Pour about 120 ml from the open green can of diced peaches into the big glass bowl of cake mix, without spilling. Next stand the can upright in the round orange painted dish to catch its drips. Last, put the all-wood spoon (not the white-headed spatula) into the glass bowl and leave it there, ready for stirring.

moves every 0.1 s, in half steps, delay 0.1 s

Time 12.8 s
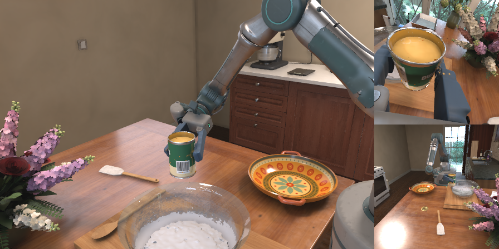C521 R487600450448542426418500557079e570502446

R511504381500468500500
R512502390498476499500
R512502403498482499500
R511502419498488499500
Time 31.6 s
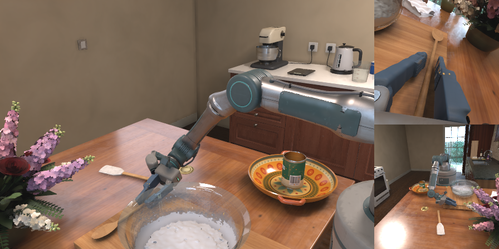C521 R460649464441539429422494562023e551555458

hold
hold
hold
hold
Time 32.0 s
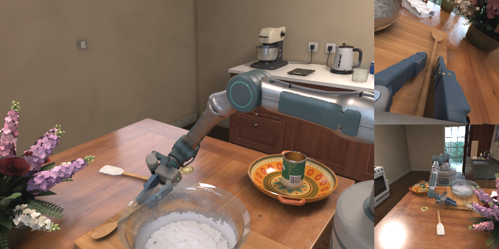C521 R460649464441538429422494562023e551556458

hold
R510510491499500497494
R510508491499500497490
hold
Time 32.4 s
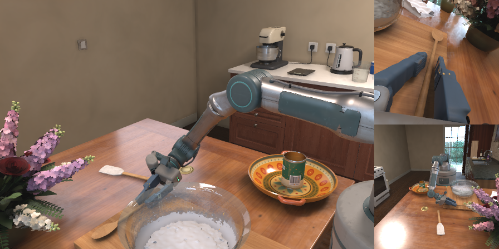C521 R460649464441538429422495562023e551556458

R507508492500500500500
hold
hold
hold
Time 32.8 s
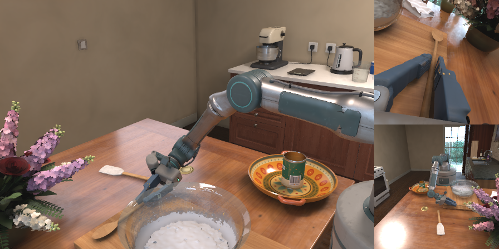C521 R460649464441538429422494562013e551556458

R508508490499500497495
hold
hold
hold
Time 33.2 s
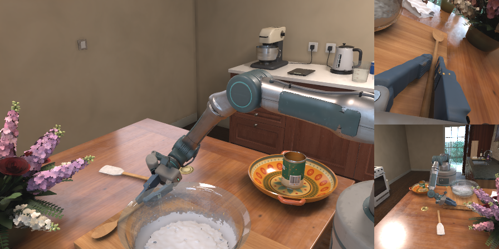C521 R460649464441538429422495562011e551556458

hold
R510508491501502498496
R507506492501502498504
R507502492499500497500
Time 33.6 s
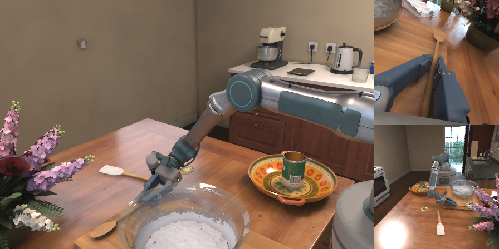C521 R460649464440539430423494563010e551555458

R507488492
R506470494500500500500
R506450494
R509442492
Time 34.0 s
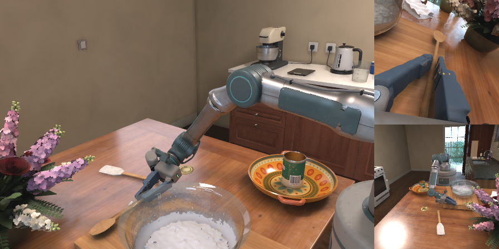C521 R459644464440539430422494563010e551552458

R507444492
R507454492
R507470492
hold
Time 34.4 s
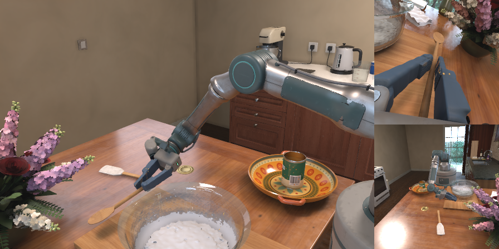C521 R460634464440539430422494563010e552542456

R503496497
hold
hold
hold
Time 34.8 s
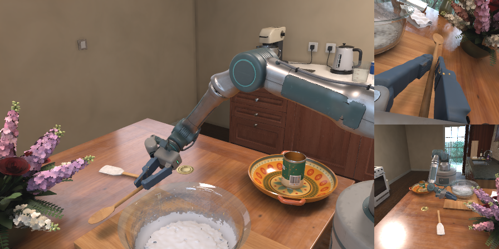C521 R460633464441539430422495563010e553541456

hold
R501498496
hold
hold
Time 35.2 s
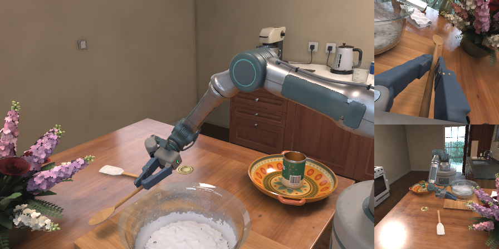C521 R460633464441539430422495563010e553541456

R501500498
hold
hold
R506482496499500502500
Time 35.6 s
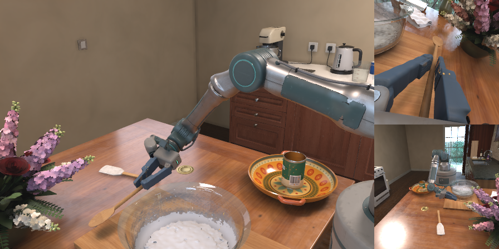C521 R460633464441539430422495563010e552541456

R509462492497500503500
R517434489494500504500
R524420481491498508500
R543410468489494509500
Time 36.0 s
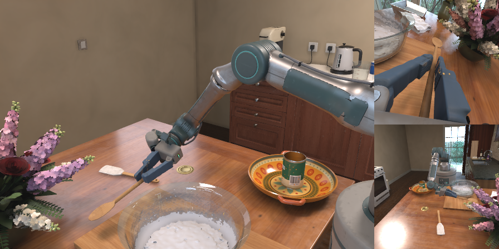C521 R461624463440536429423495563010e554535455

R560416455489486509500
R579436443492482506500
R592460434497478503500
R598482430503478499500
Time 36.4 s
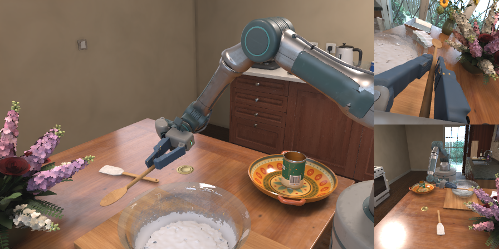C521 R474609453444529422418495557010e560521453

R597492432511476493500
R589502438522478486500
R580508445529482483500
R574518451534488482500
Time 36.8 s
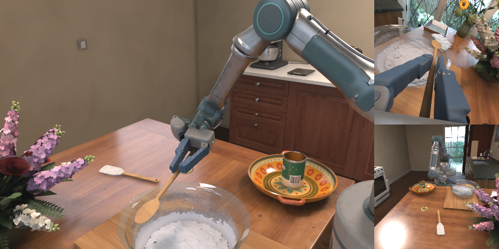C521 R493607441457539419411494545010e566508447

R571528455536494481500
R557542464533498484500
R540552476528498486500
R524554487518498489500
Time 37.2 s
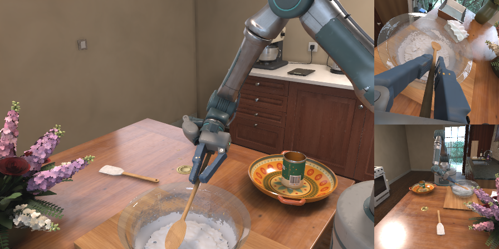C521 R505613433465561429409495540010e571495438

R513544494510500495500
R508532496505500498500
R505524498
R503514497
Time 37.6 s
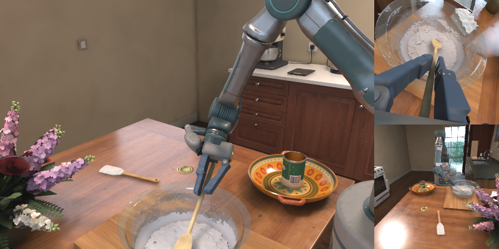C521 R507621432468567433408495539010e569496437

R501506496
hold
hold
hold
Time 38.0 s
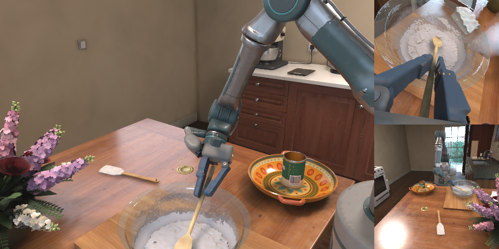C521 R507623432468567433408495539010e569497437

hold
hold
hold
R503500499500500500510
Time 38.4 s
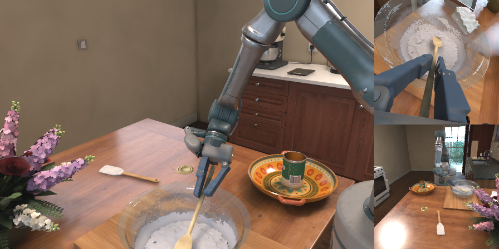C521 R507623432468567433408495539010e569497437

R503500499500500500508
hold
hold
R501502498501500503510
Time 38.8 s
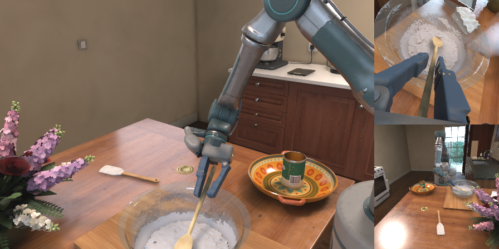C521 R507623432468567433408496539018e569497437

R499502497
R498500499500500500514
R498498499
R497494501
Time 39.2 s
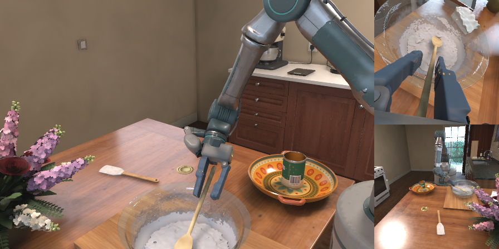C521 R507623432468567433408495539032e569497437

R499482502
R502464505499500502503
R510442514
R515426524500500500531
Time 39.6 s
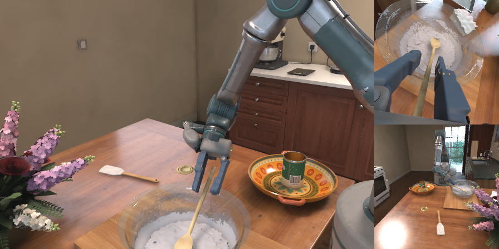C521 R506618434468567433408495539035e570495436

R519414536
R525410545500500500538
R526414547
R525426545500500500509
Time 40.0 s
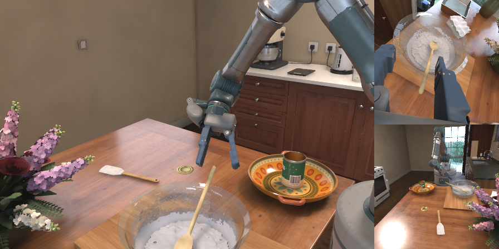C521 R510600442468567433408495539087e579487433

R518444534
R513462524
R509480511
R503492503
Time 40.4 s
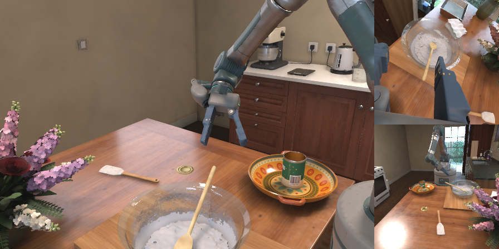C521 R513590448468567433408495539090e585483431

hold
hold
hold
hold
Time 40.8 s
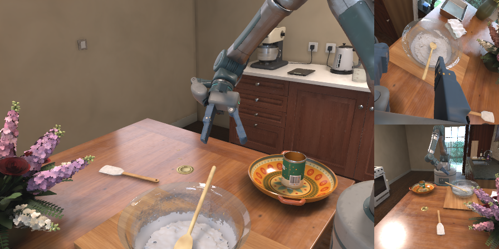C521 R513589449468567433408495539090e585483431

hold
R503500497
hold
hold
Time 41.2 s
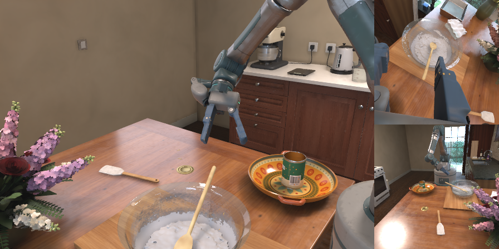C521 R513589449468567433408495539090e585483432

hold
R501500496
hold
hold
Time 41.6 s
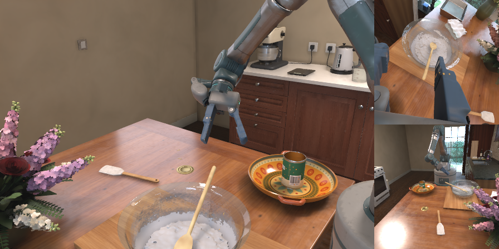C521 R513589449468567433408495539090e585483431

hold
hold
hold
hold
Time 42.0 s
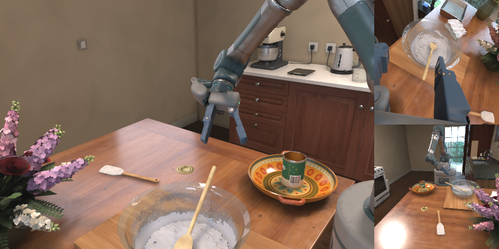C521 R513589448468567433408495539090e585483431

hold
hold
hold
hold
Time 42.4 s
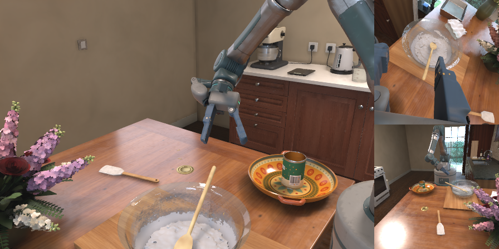C521 R513589448468567433408495539090e585483431

hold
hold
hold
hold
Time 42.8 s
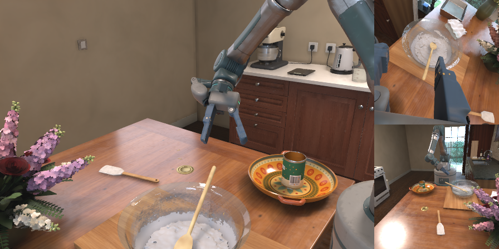C521 R513589448468567433408495539090e585483431

hold
hold
hold
hold
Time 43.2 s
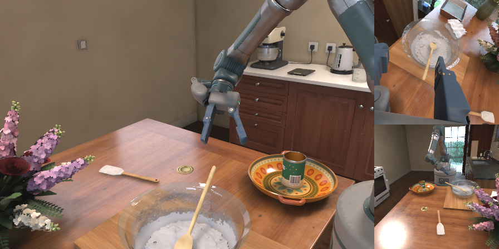C521 R513589449468567433408495539090e585483431

hold
hold
hold
hold
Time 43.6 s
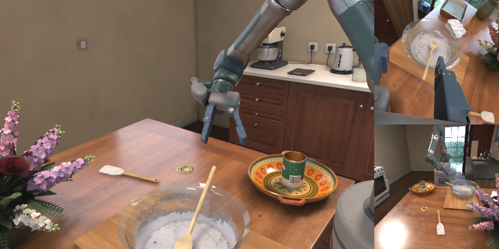C521 R513589448468567433408495539090e585483431

done
